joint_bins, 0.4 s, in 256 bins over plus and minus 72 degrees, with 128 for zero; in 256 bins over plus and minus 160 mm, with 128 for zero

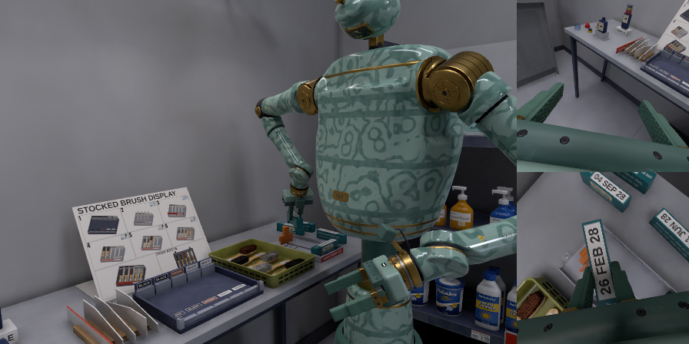R joints -15 90 -84 130 21 -76 43, -45 -477 946, -14 -42 -90, -95 32 0, 25. L joints -25 38 -9 114 73 -20 138, 368 238 1004, 76 -50 -41, -58 -81 -8, 110. Torso joints 519. Base. Camera 817 759 1338, -49 -86 -14, -87 50 -3

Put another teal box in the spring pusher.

132 121 134 132 159 125 159 0 128 128 128 128 128 128 128 255 128 128 128 128
